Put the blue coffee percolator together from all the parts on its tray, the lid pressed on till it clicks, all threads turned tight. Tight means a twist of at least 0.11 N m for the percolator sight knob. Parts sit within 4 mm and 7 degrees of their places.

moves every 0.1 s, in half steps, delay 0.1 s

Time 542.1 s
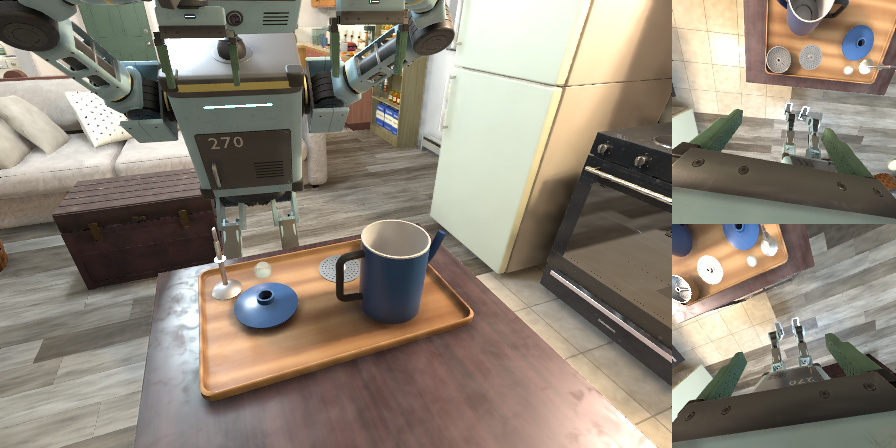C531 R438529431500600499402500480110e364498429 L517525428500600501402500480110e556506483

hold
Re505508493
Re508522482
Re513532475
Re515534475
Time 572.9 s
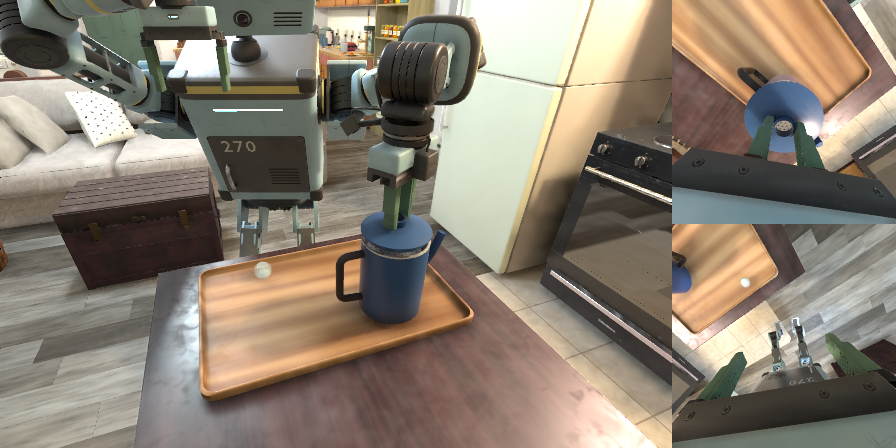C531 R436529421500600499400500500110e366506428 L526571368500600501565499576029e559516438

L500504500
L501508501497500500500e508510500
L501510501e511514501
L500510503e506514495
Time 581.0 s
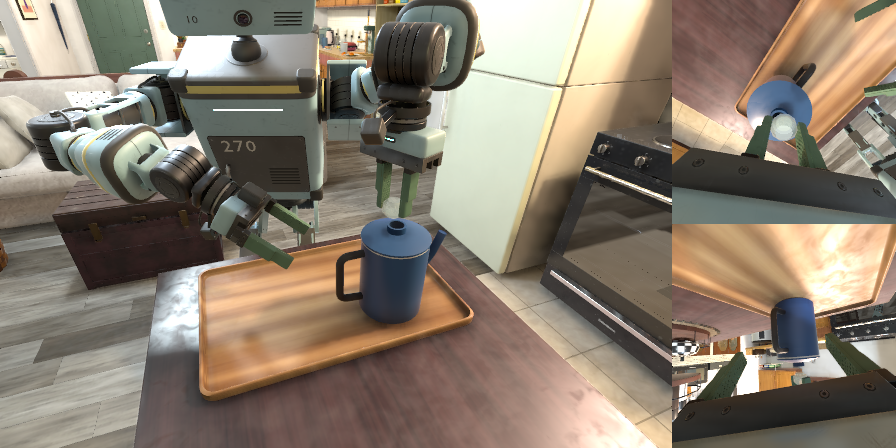C531 R488581369585550481516511598110e373552414 L525566369500600501430499571033e558512439

R528512480511526485500e530464497
R516504491508518488500
hold
R499502499501502499500
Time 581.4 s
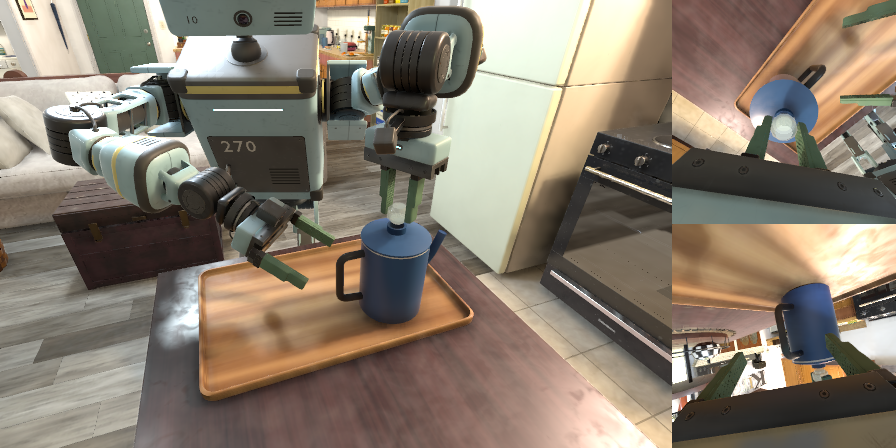C531 R496585364586541469534501594110e380548413 L526568369500600500426500567033e559514438

hold
R500500500500500500460
R516504494500500500460 L500502500
R539512484500502500460 L500506500
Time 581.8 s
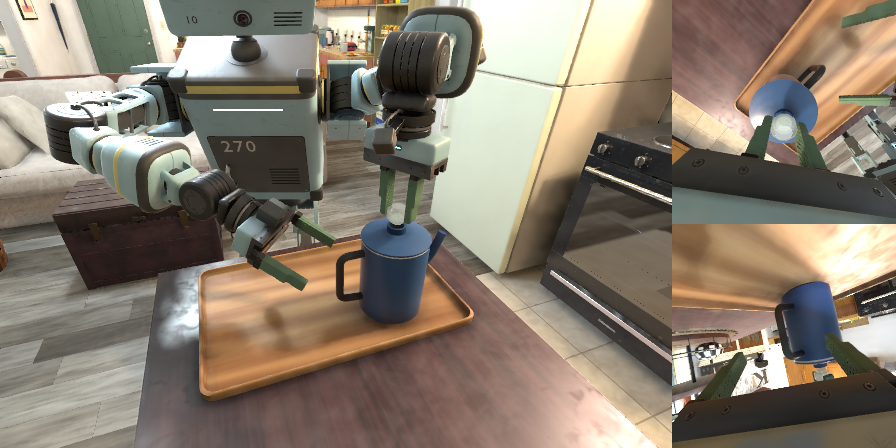C531 R495585364586541468535500594106e380548413 L526568369500600501426499567033e559514438

R549520480500502500460 L501512499500500497500
R543520482499500499460 L503514500
R526514487497500500460 L500510500
R509504495499502501460
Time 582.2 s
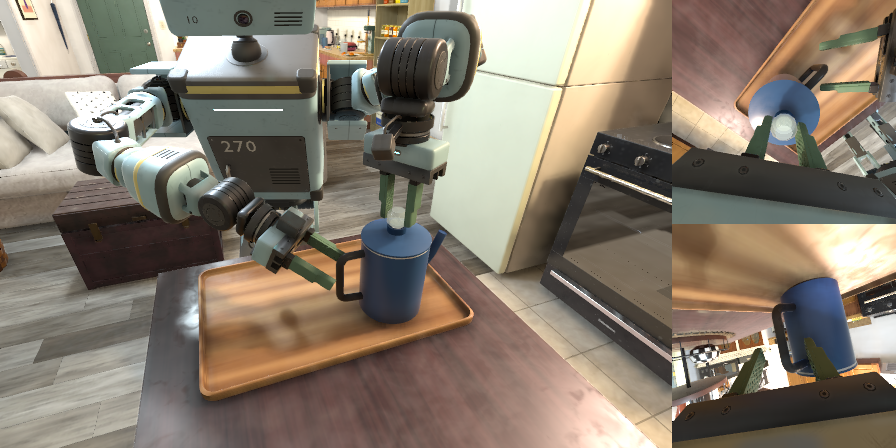C531 R505589360586541468535500594041e391556414 L526570368501600500426501567033e559515438

R501500499500502500466
hold
L500502500501500501507
L500502500500528500500
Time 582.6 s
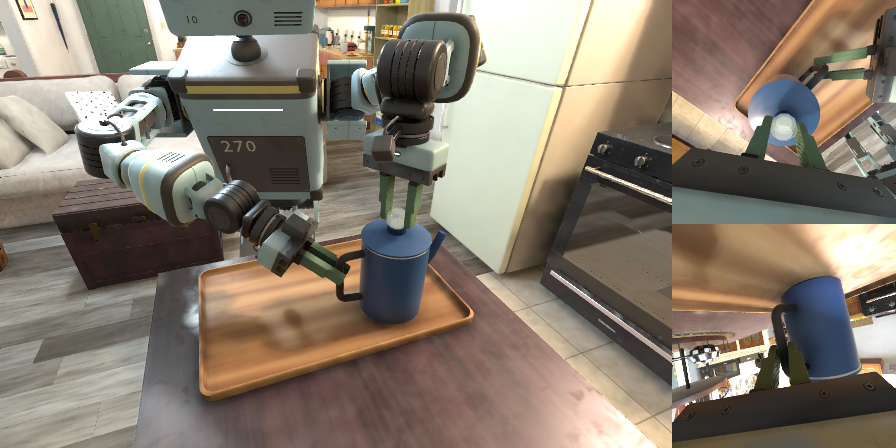C531 R506589360585541467536500593013e391555414 L526570369501600500426501567033e559515438

L500502500501572499500
L500502500501598499500
L500504500500604500500
L501504501500606500500e506512497
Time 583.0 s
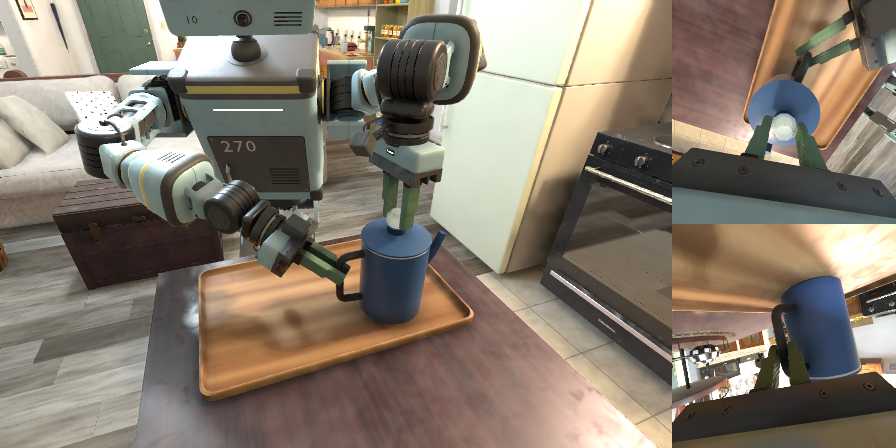C531 R506589360585541467536500593013e391555414 L526570369501600500472500596034e561518437

L503504500499606499500
L501504499499608499500
L501504499499608499500
L501504499499608499500e504510499
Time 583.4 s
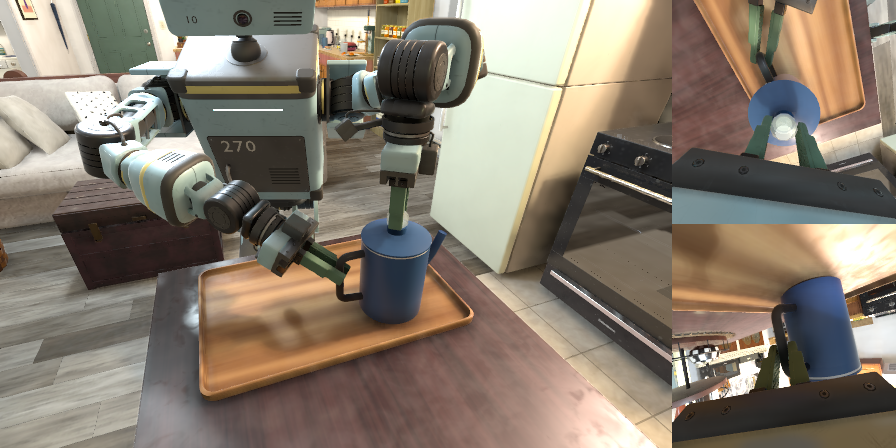C531 R506589360585541467536500593013e391555414 L526570369500600500540500592034e561520437

L501504499499608499500
L501504499497608500500
L503504497497608500500e504508499
L503504497497606500500
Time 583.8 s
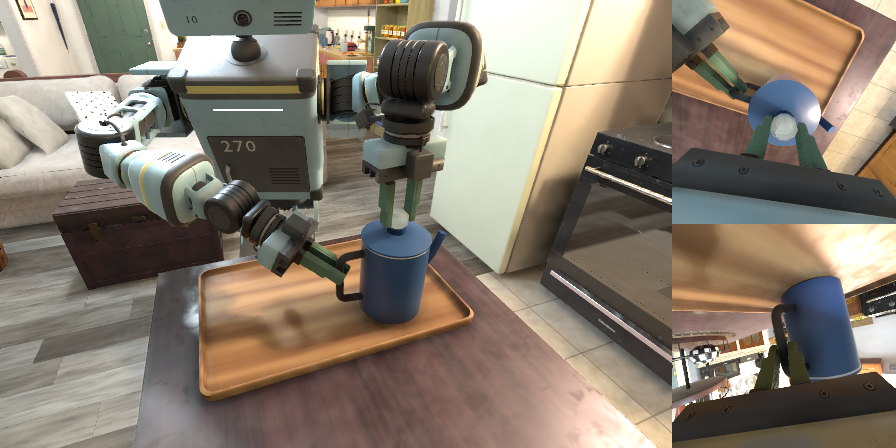C531 R506589360585541467536500593013e391555414 L526571369500600500594500534034e562522437

L503504497497606500500
L502504496499608499500
L500504497499606499500
L500504497499606501500e504508502
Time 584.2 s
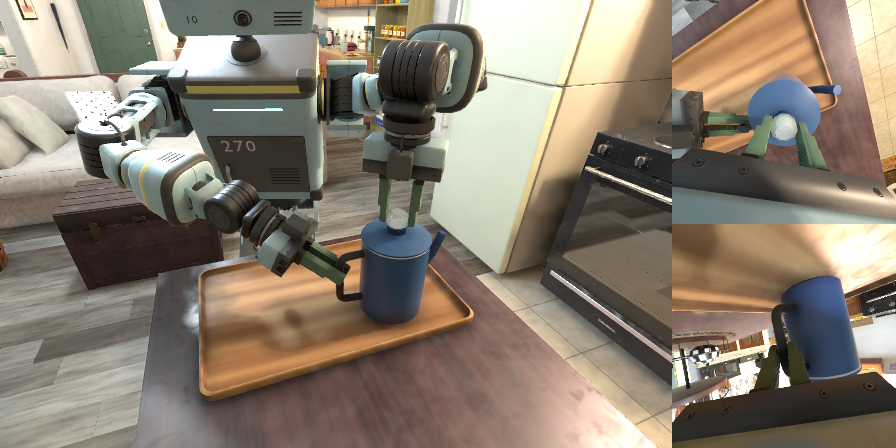C531 R506589360585541467536500593013e391555414 L526571368500600500585500447034e563525436

L500504497499606501500
L500504497497606500500
L500504497497608500500
L500506497497608500500e501506499
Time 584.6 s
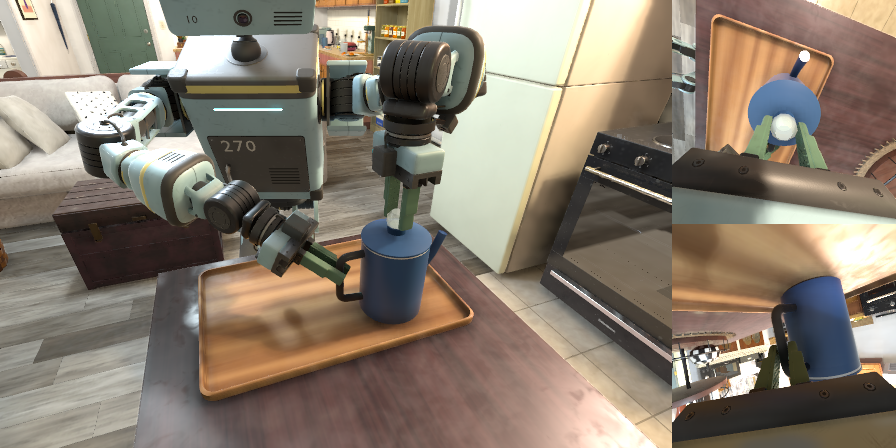C531 R506589360585541467536500593013e391555414 L526571369499600501520501402034e563527435

L500506497497608500500
L499506499497606500500
L499506499499608501500
L499506499499606501500e503508500
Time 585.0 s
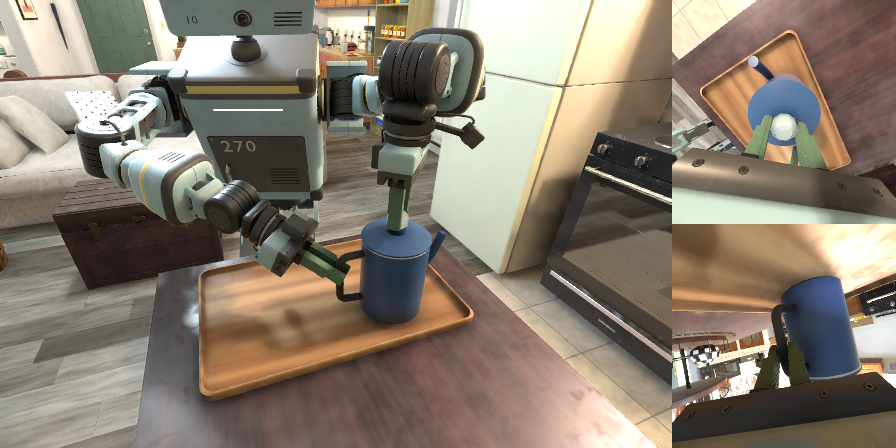C531 R506589360585541467536500593013e391555414 L526571369500600501452501413034e563528435

L499506499499608501500
L499506499499606501500
L500506500499606501500e504506502
L500506500499582501500
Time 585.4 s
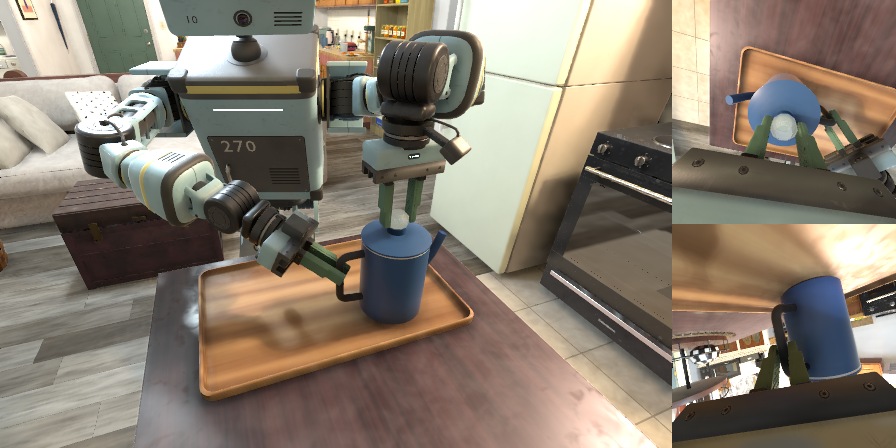C531 R506589360585541467536500593013e391555414 L526571369501600501401501484034e563529434

L500506500499546501500
L500506500499522501500
L500506500501516501500
L500506500501514501500
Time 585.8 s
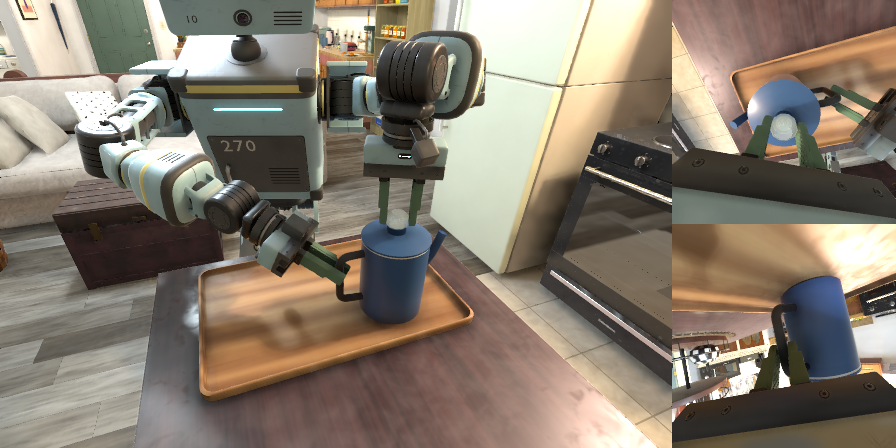C531 R506589360585540467536500593013e391555414 L526571369501600501401501516034e563530434

L500506500500514500500
L500506500501514501500
L500506500501514501500
L500506500500514500500
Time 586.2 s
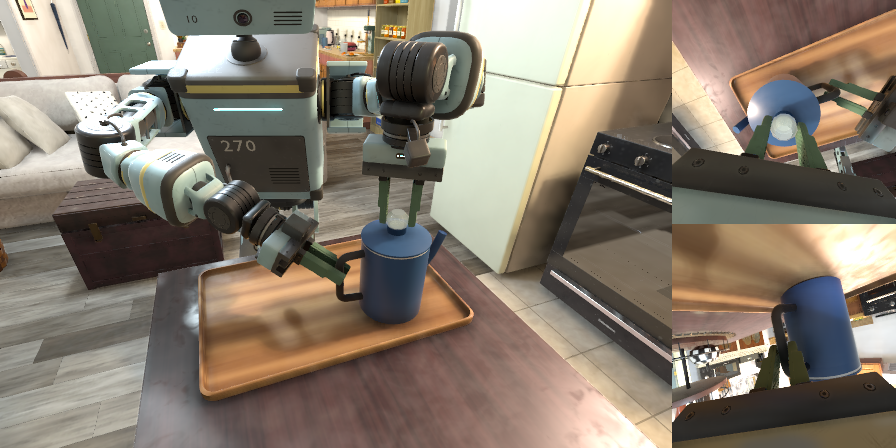C531 R506589360585541467536500593013e391555414 L526571368501600501404501527033e563530434

L500506500500514500500
L500506500501514501500
L500506500501514501500
L497506500500514500500
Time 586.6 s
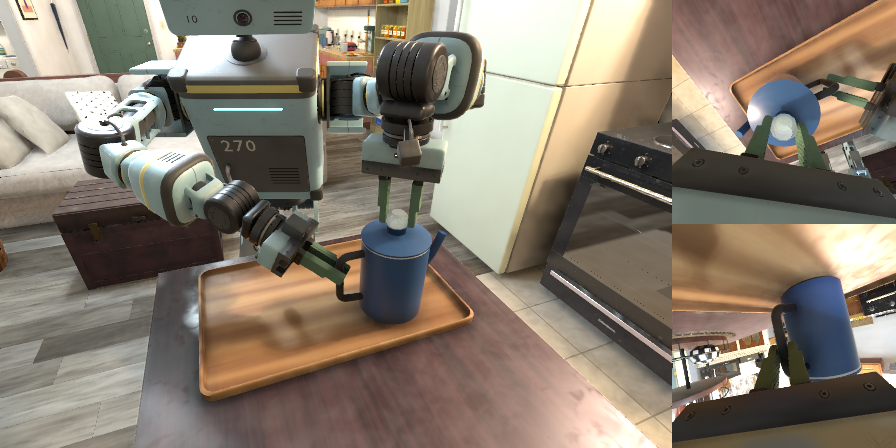C531 R506589360585541467536500593013e391555414 L526571368501600501408501538033e563530434

Re501498499 L494506500500516500500e498540489
L497506500501514501500e498576483
L501506501501508501500e497564484
Le500530497
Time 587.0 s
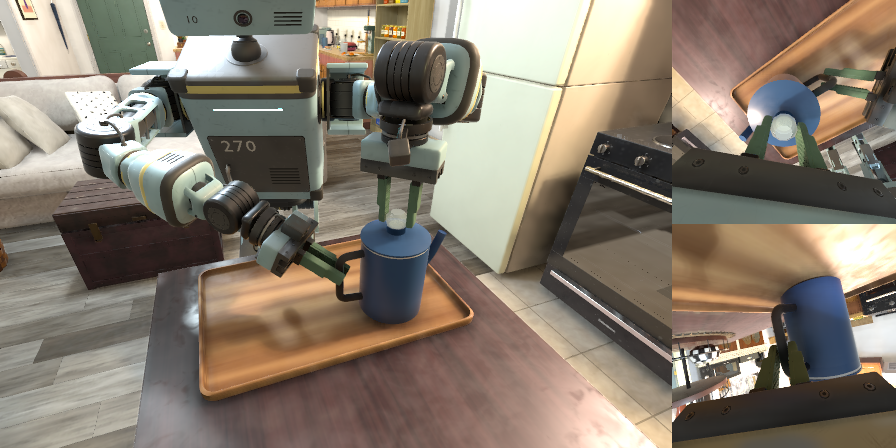C531 R505589360586540467536500593013e391555414 L526571369501600501412501547034e562538432

hold
L500506500
L500506500501500501510
hold
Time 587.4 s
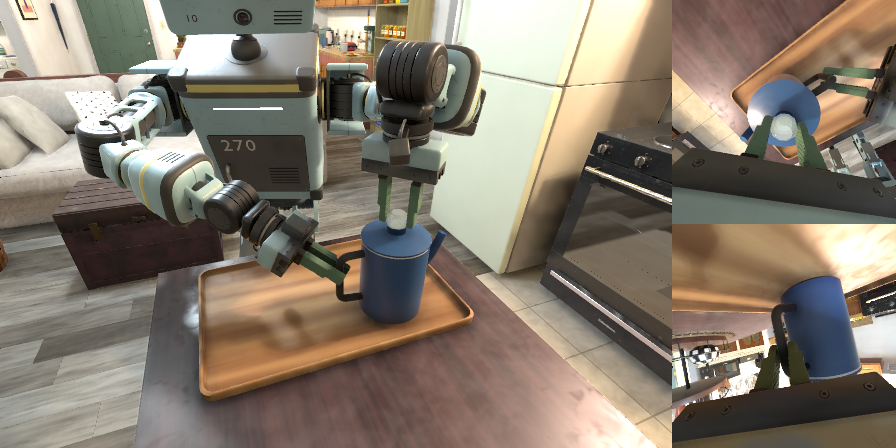C531 R506589360585541467536500593013e391555414 L526571369501600501412501548033e562541431

hold
hold
hold
hold
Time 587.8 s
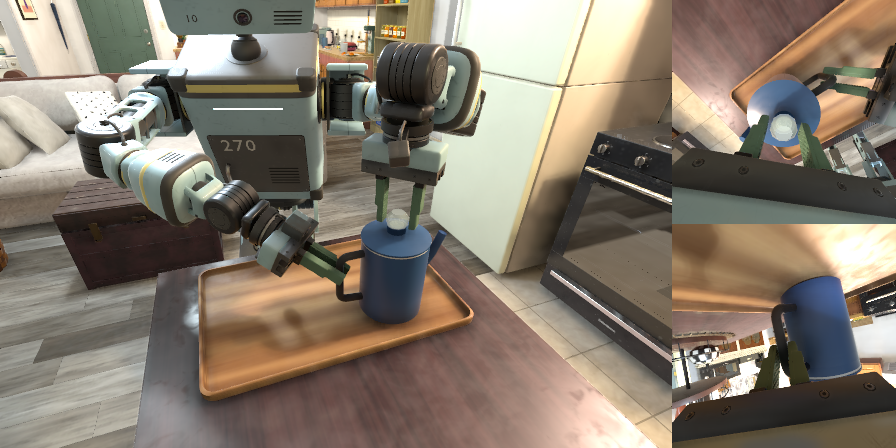C531 R506589360585541467536500593013e391555414 L526572369501600501412500548044e562542431

L500500500500498500500
L500500500500468500500e503482503
L501500499500424500500e505464509
L501498499500398500500
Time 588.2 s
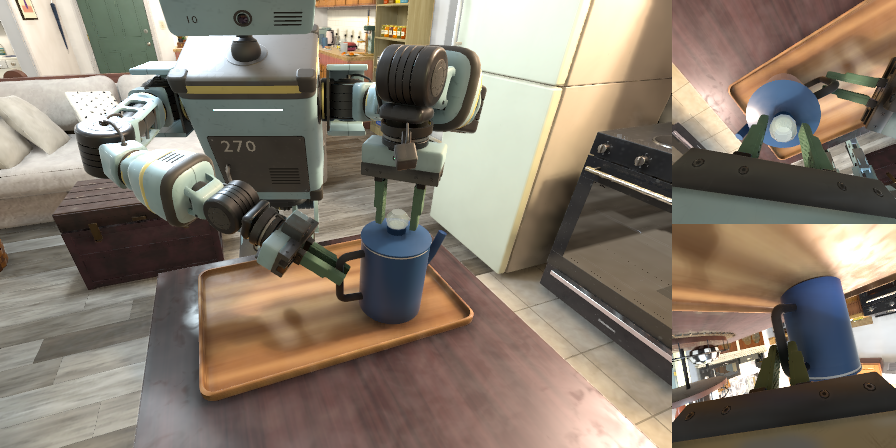C531 R506589360585540467536500593013e391555414 L526572369501600501405500532044e563540431

L500496500500392503500
L500502500501392501500
L500500500500390500500e500492500
L499500499500392500500
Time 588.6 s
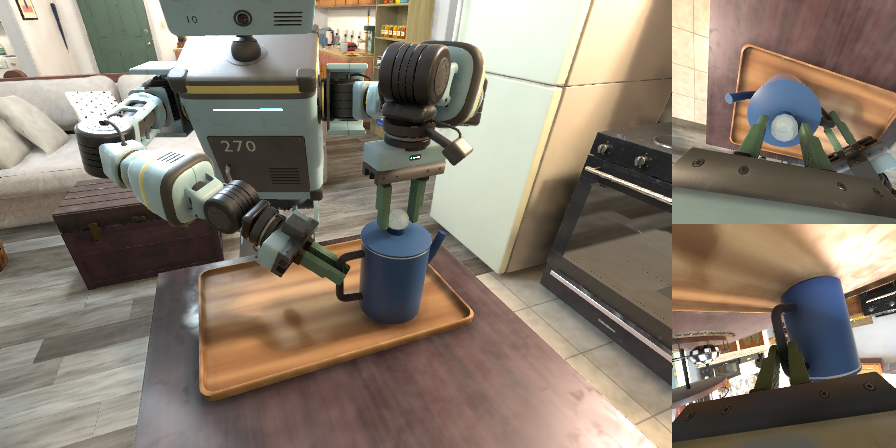C531 R506589360585541467536500593013e391555414 L526572369500600501417500444044e563537433

L499498499501392501500
L500500500501390501500
L500502500500390500500
L501500499500392500500
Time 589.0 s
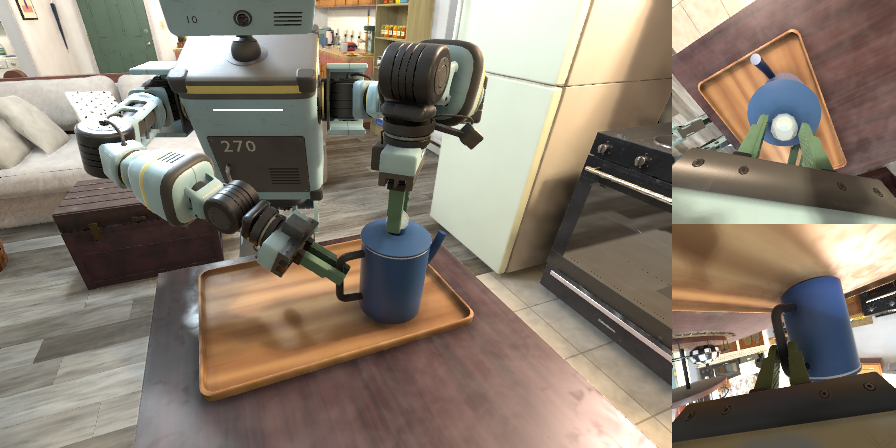C531 R506589360585541467536500593013e391555414 L526571369499600500486500401044e564537433

L500500500500392500500e501494501
L500500500500392500500
L500500500501392501500
L500498497500392503500e501492501
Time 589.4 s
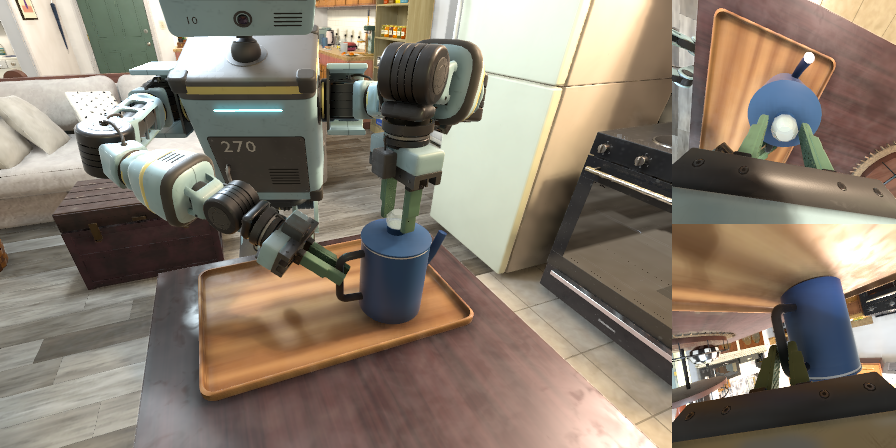C531 R506589360585541467536500593013e391555414 L526571369500600500554500416044e564536433

L501500499500390500500
L500500500500390500500
L500500500500392500500
L501500499501392501500
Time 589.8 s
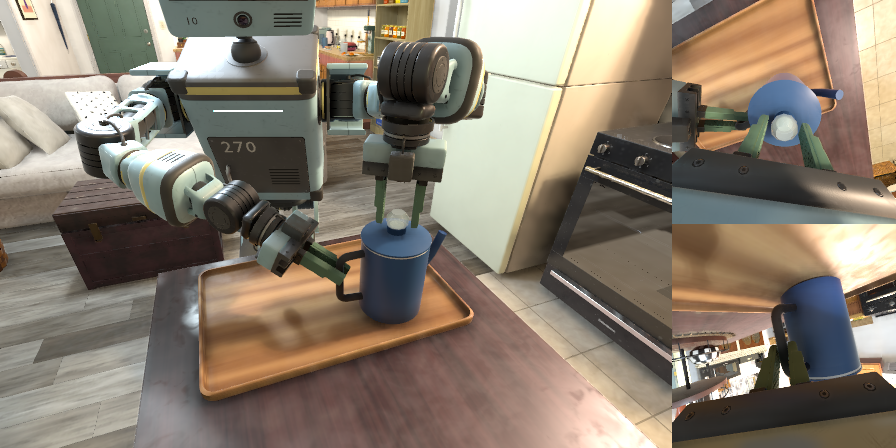C531 R506589360585541467536500593013e391555414 L526571369500600499600500493044e564535434

L500500500501392501500e500488500
L500500500500390500500
L500500500500390500500
L500502500501392501500
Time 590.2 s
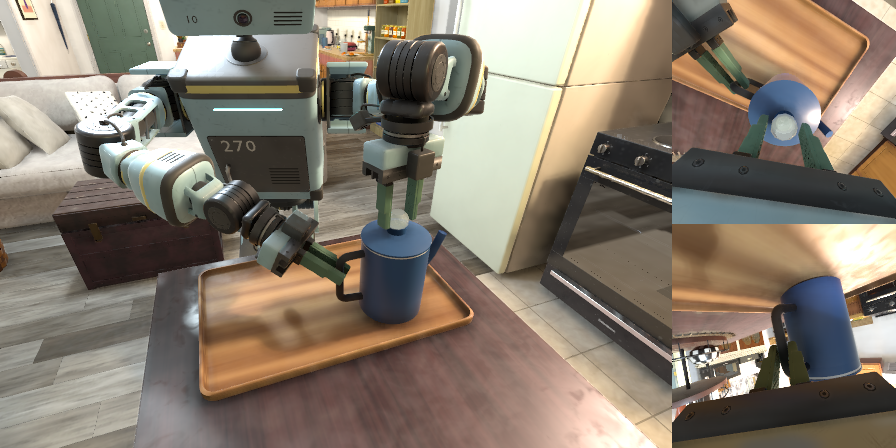C531 R506589360585541467536500593013e391555414 L526571369501600499573500568044e564533434

L501500499501390501500
L501500499501390501500
L500500500500390500500
L500500500501392499500e497490503
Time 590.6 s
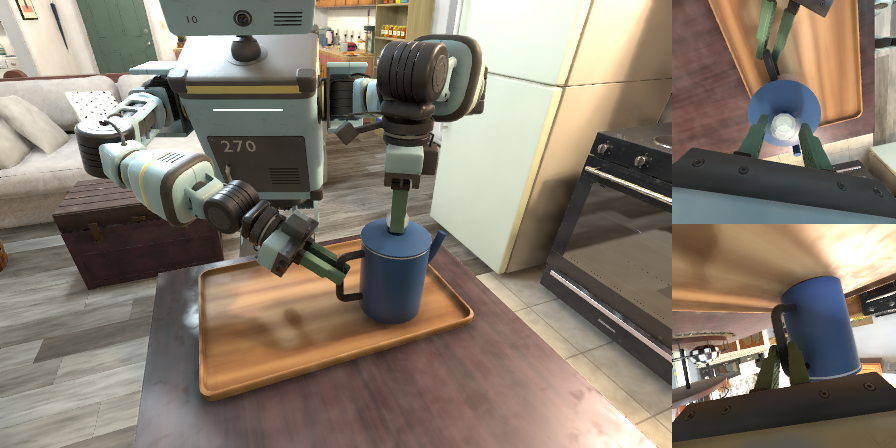C531 R506589360585541467536500593013e391555414 L526571369501600500509500600044e564533434

L500500500501394501500
L499498499501420501500
L500500500500460500500
L500500500500484500500
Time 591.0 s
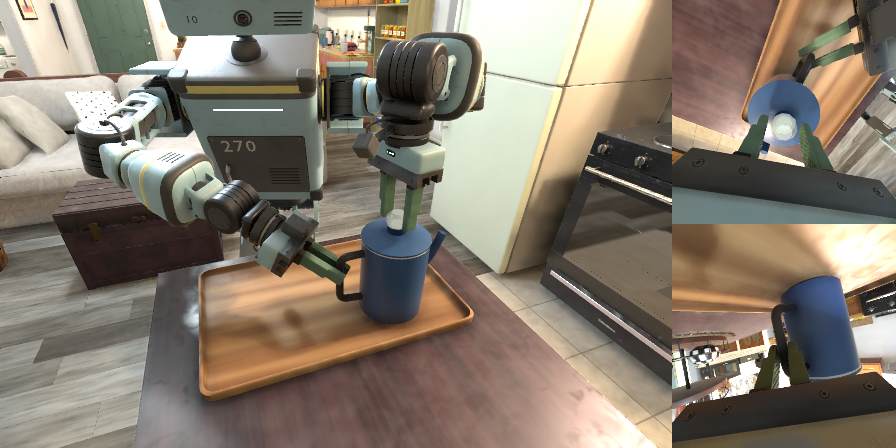C531 R506589360585541467536500593013e391555414 L526571369501600501446500584044e563531434

L500500500500490500500
L500502500500490500500
L500502500500490500500
L501500499500490500500
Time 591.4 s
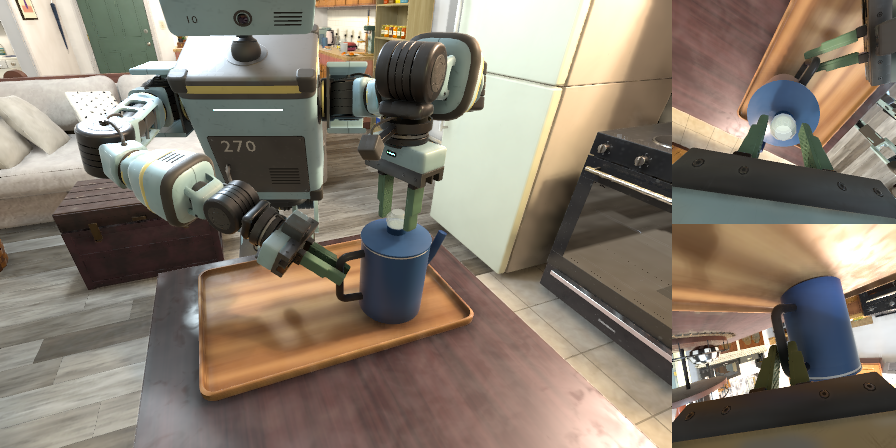C531 R506589360585541467536500593013e391555414 L526571369501600500438500578044e563531434

L501500499500488500500
L500500500500488500500
L500500500500490500500
L500500500500490500500e499490501
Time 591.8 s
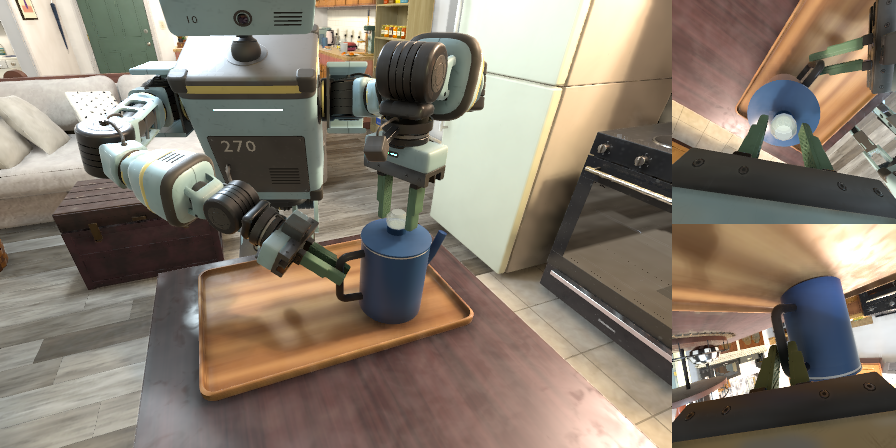C531 R506589360585541467536500593013e391555414 L526571369501600500432500573044e563531434

L499500499500490500500e497482503
L500500500500490500500e498476507
L493504501501492501500e493464507
L484506501503494500500e478438509
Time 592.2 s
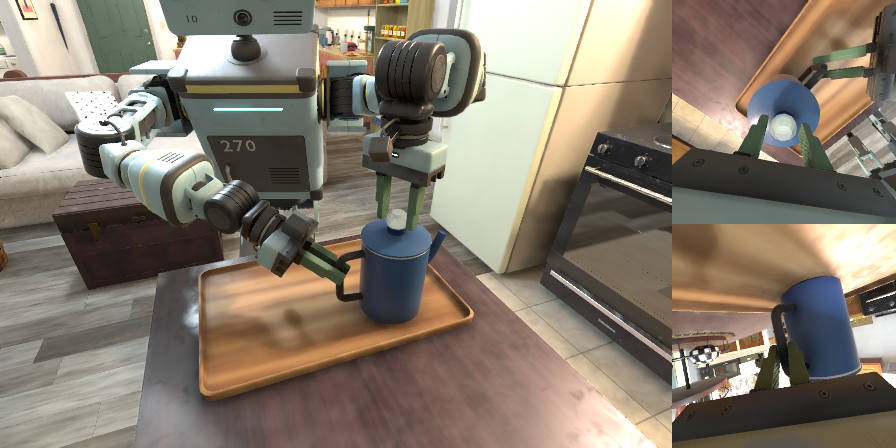C531 R506589360585541467536500593013e391555414 L525571369501600501426500568044e562526435

L492500500500492500500e470416514
L508496500500486500500e472420523
L511496501500484500500e476442519
L506498500499488501500e484464512
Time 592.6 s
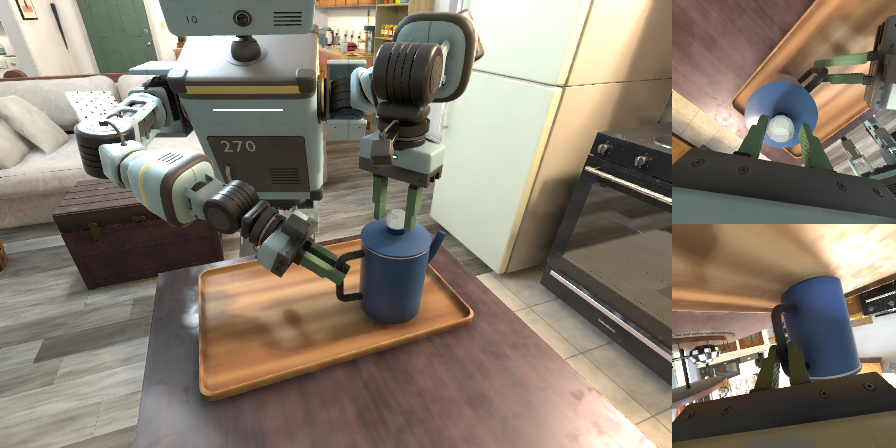C531 R506589360585541467536500593013e391555414 L526571369501600501420500561044e556510439

L501500499500490500500e487478506
L501500499500492500500e491488502
hold
hold
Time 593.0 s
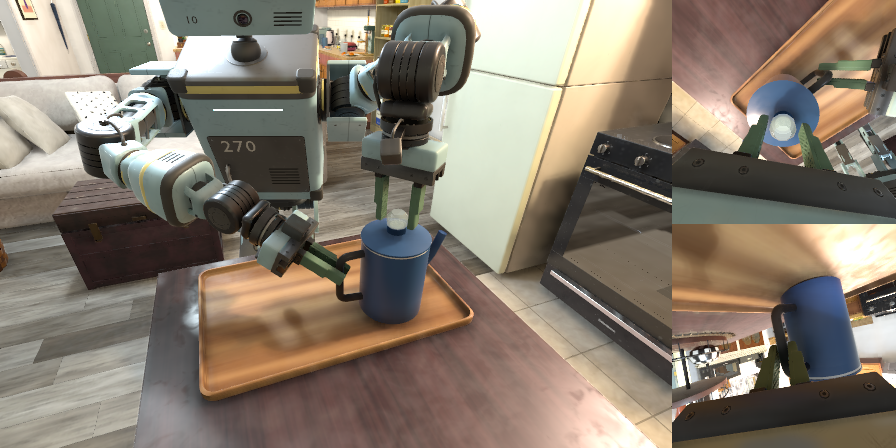C531 R506589360585541467536500593013e391555414 L526571369501600501417500556044e554507439

L500500500500500500497
hold
L500500500500500500497
hold
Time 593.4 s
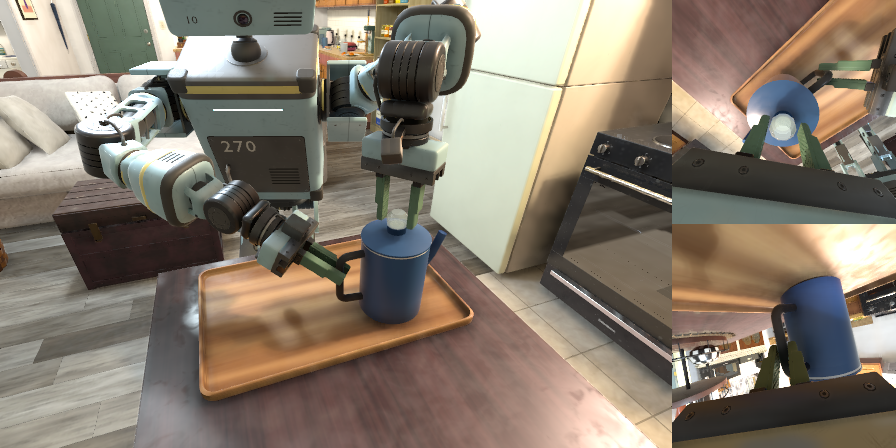C531 R506589360585540467536500593013e391555414 L526571369501600500417500556038e555507439

L500502500500500500497
hold
L500502500500502500497
hold
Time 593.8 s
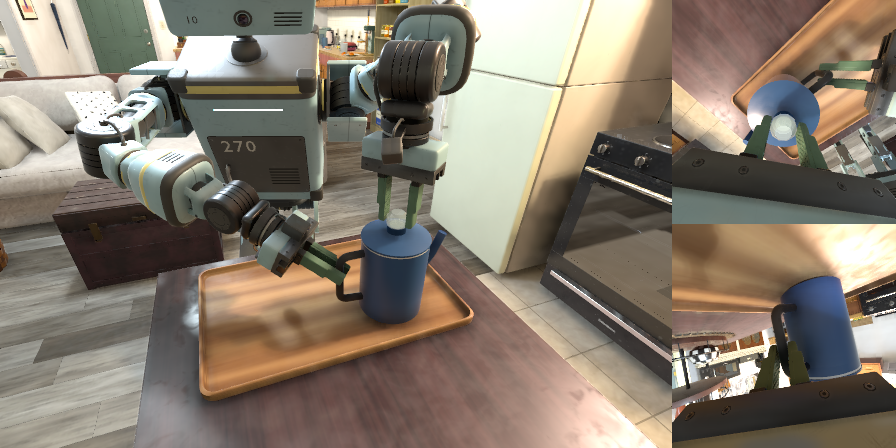C531 R506589360586540467536500593013e391555414 L526571369501600500417501556034e555507440

L499502501501502501497
L499502501503536500500e516526494
L499504501501578499500e533556489
R503502497499500501500 L501504501500600500500
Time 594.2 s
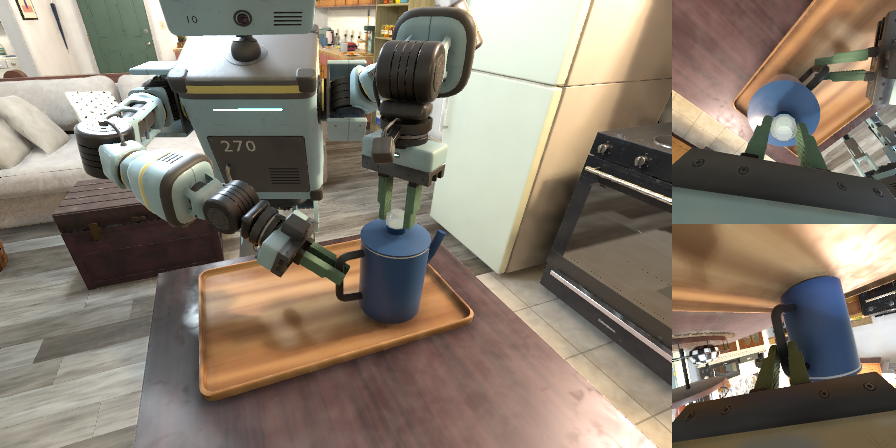C531 R505589360586540468536499593013e391555414 L526571369501600500437501577034e558512438

L503504500500606500500
R500502497 L501504501500606500500
L503504500500606500500
L503504500500608500500
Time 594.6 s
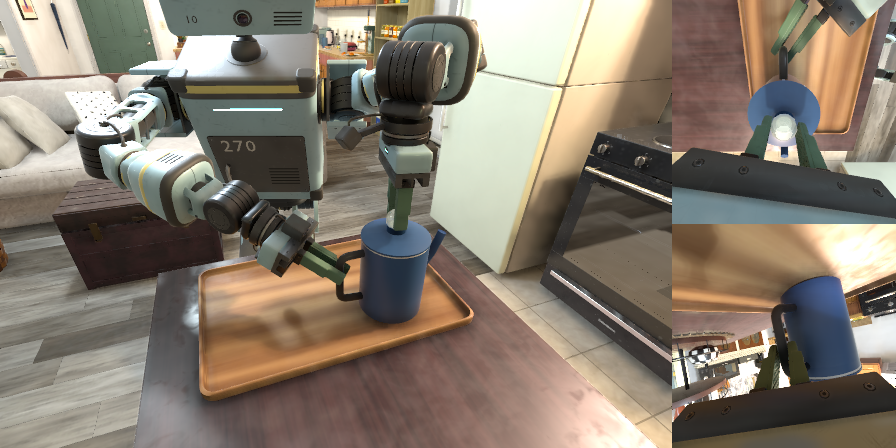C531 R506589360586541468535500594013e391555414 L526571369501600500511500599034e561517438

L503504500500608500500
L504504499497608500500
L504504499497606500500
L504504499499606499500e506510500
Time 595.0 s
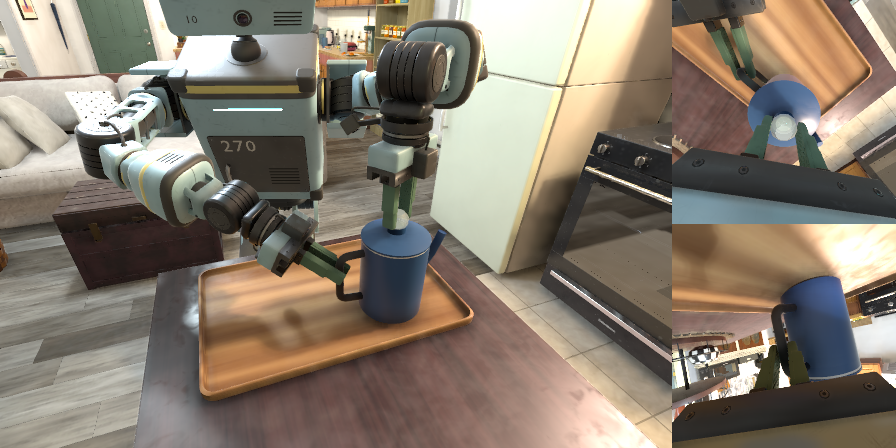C531 R506589360586541468535500594013e391555414 L526571369500600499573500568034e562520437

L504504499500606500500
L504504496500608500500
L504504496499608499500e503502503
L504504496497608500500
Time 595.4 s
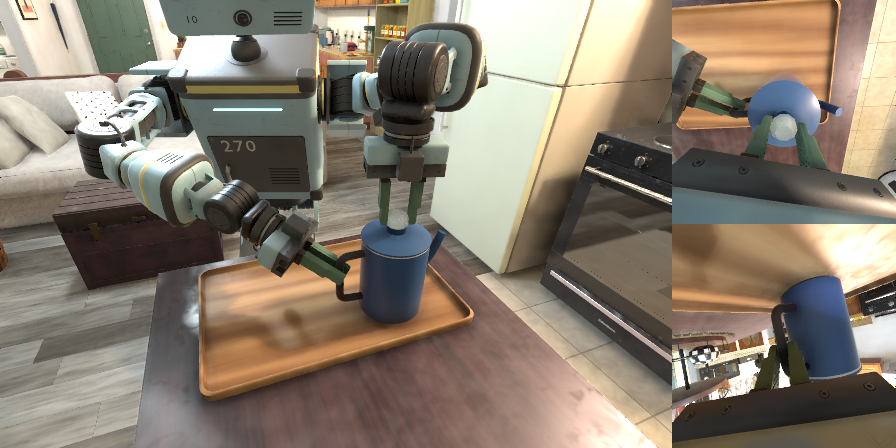C531 R506589360585541468536499593013e391555414 L526571369500600499599500484034e563522437

L503504497500606500500
L503504497499604499500e501506499
L502504496497606500500
L502504496500606500500
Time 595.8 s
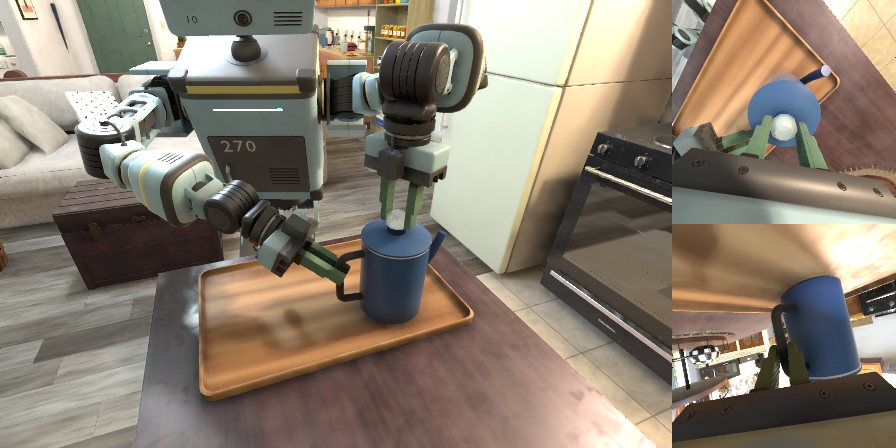C531 R506589360585541468536499593013e391555414 L526571369499600500566500425034e563523437

L502506496499606499500
L502506496497606500500
L500506497499608499500e500508497
L500506497499606499500
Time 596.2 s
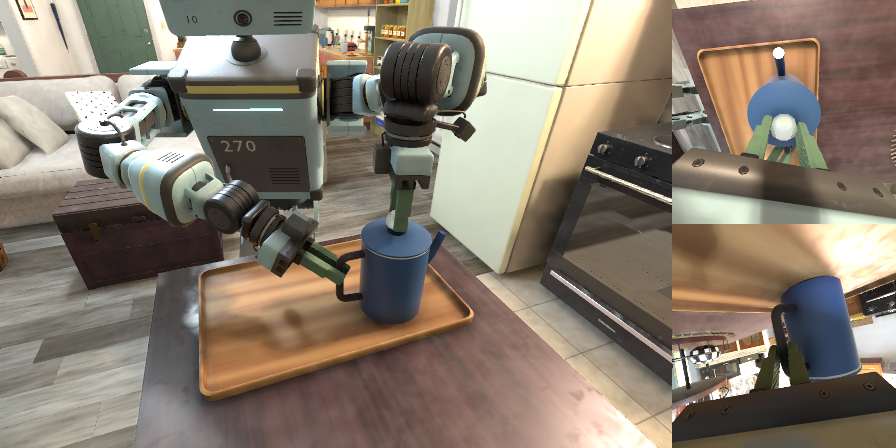C531 R506589360585541467536499593013e391555414 L526571369499600501491501400034e563526436

L500506497499606501500
L500506497499608501500e501508499
L499506499497608500500
L499506499497606500500
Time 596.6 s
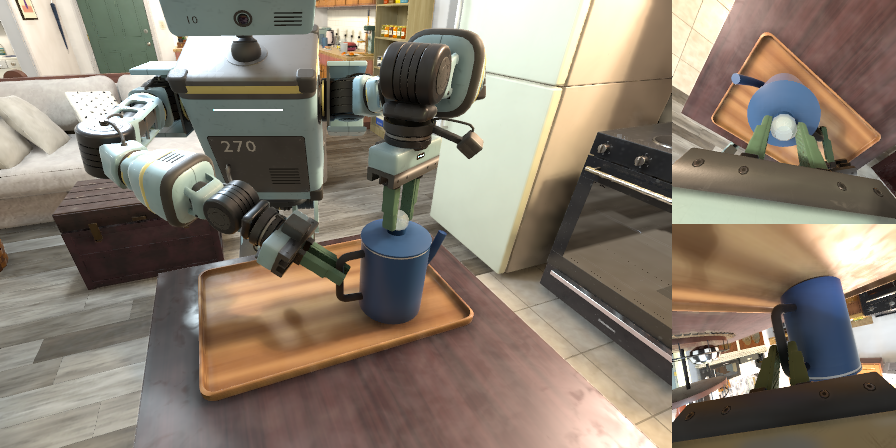C531 R506589360585541467536499593013e391555414 L526571368500600501422500437034e563527435

L500506500500608500500
L500506500500610500500e501502501
L499506499497608500500
L499506499499574501500
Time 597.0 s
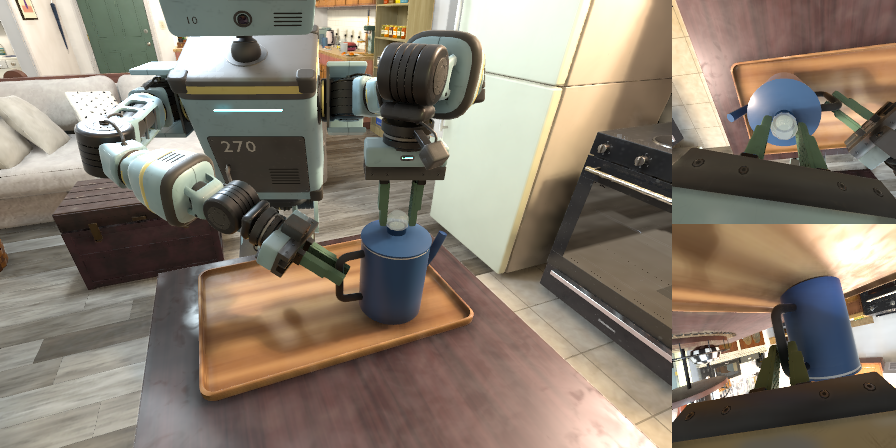C531 R505589360585540467537499593013e391555414 L526571369501600501402501520034e563529435

hold
L499504499500510500500
hold
hold
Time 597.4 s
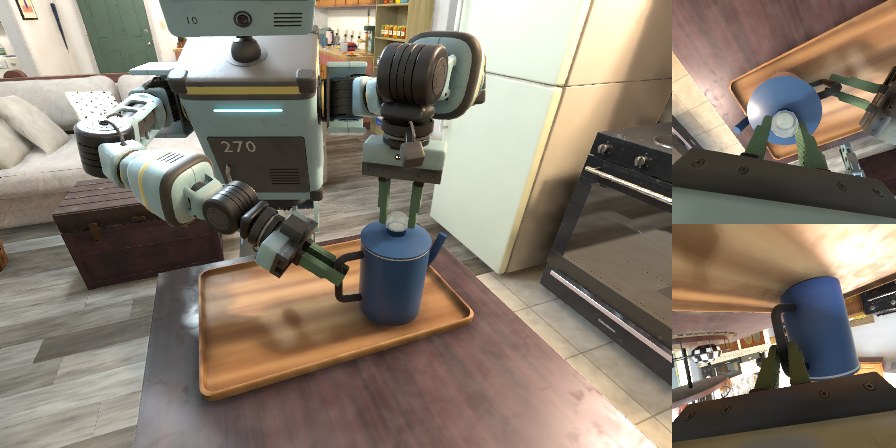C531 R505589360585540467537499593013e391555414 L526571369501600501405501532034e563529435

R504502502499498501529 L499504499500502500522
hold
hold
R501496501499498501500
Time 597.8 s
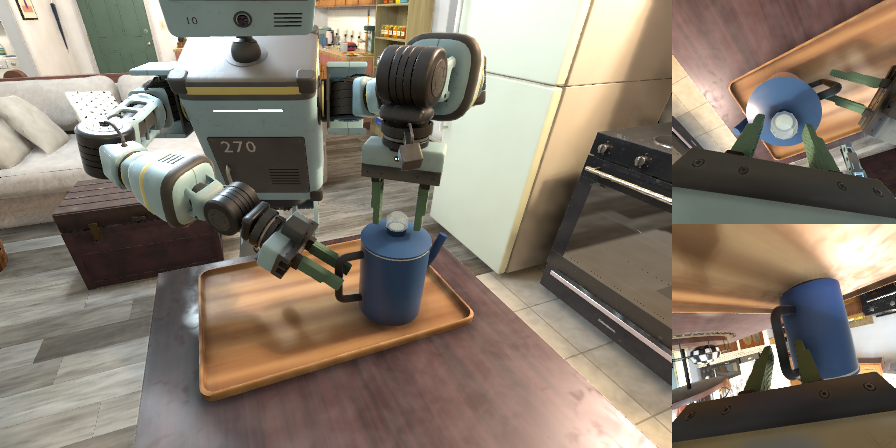C531 R506590360585540467536500593037e391555414 L526572368501600501406501533056e563529435

hold
R484492506 L500482500501492501500
R465484512 L499460499501484501500
R444472518 L497436500500478500500
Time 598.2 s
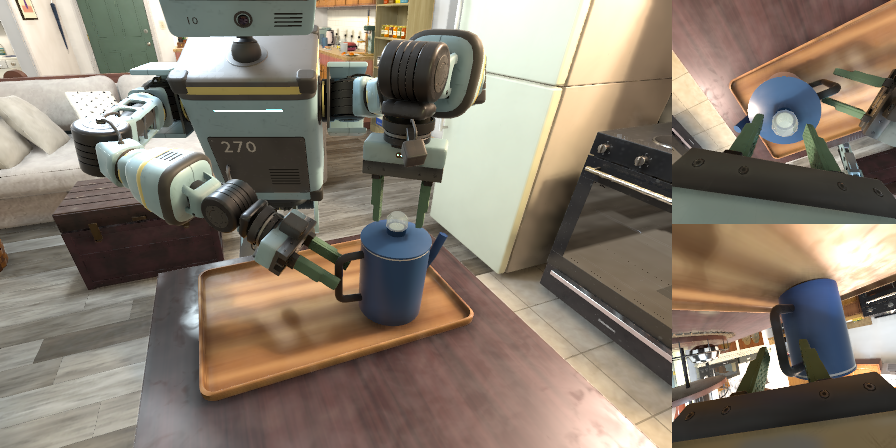C531 R502587361585541467535501593042e387552413 L526568368500600501404500528056e562527434

R431468528 L499422501499476499500
R435470526 L500424500500476500500
R449478522e442492507 L500438500500478500500
R472490514e462510505 L501466499500486500500
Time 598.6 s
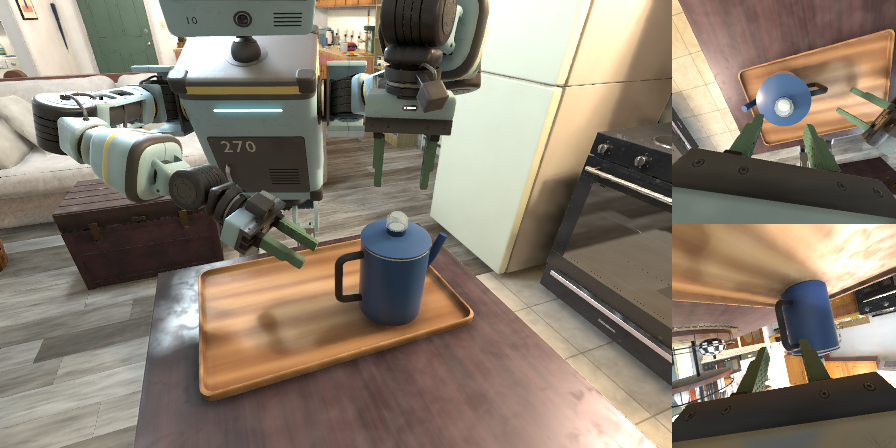C531 R489581366585540467536501593042e372544414 L526552369500600501401500510056e558521434

R491496505
hold
hold
hold
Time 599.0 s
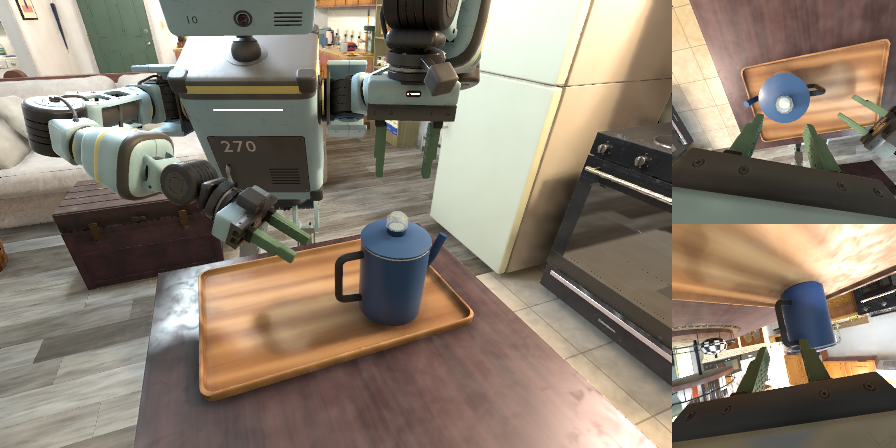C531 R488580367585541467535501593042e371544415 L526551368500600501400500508056e558520434

hold
hold
hold
hold
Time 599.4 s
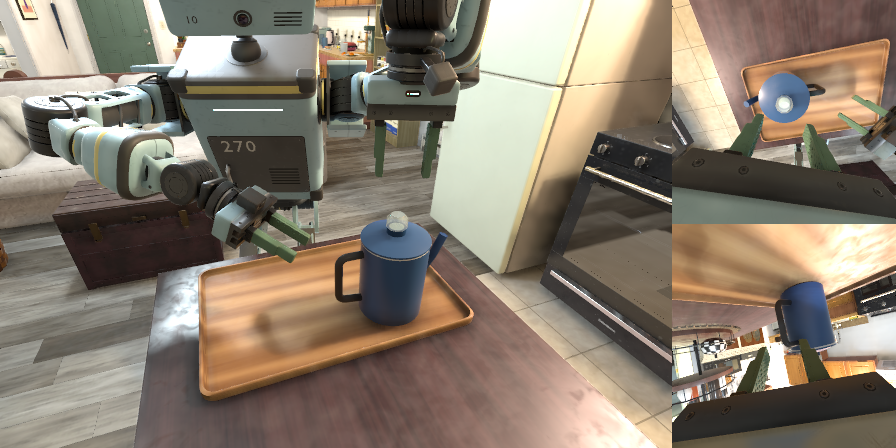C531 R488580367585541467535501593042e371544415 L526551368500600501400500508056e558520434

hold
hold
hold
hold
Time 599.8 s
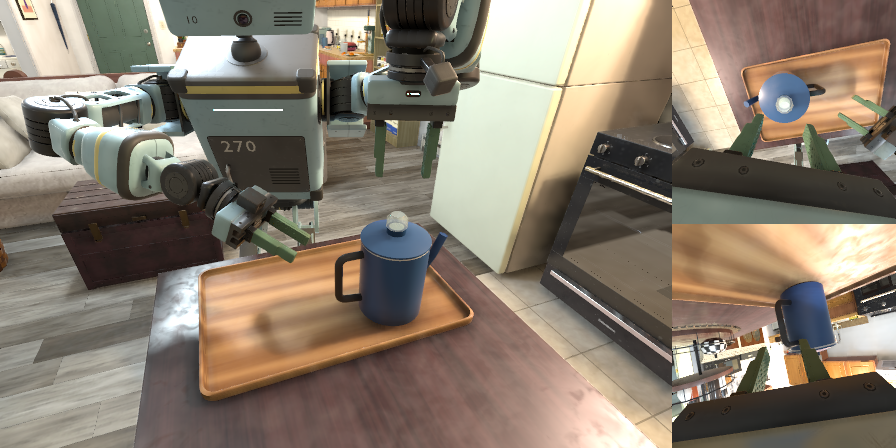C531 R488580367585541467535501593042e371544414 L526551368500600501400500508056e558520434

done
